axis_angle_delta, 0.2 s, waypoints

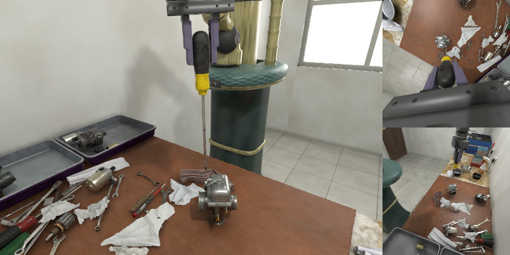R 563 242 383, -1 3 -100, 73 -68 -3, 33. Camera 923 502 437, -71 -57 -41, -62 79 -3

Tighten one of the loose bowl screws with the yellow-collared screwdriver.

position: -0.1 0.1 -0.3; rotation: 0.01 -0.04 1.00 26.0; gripper: 2.4
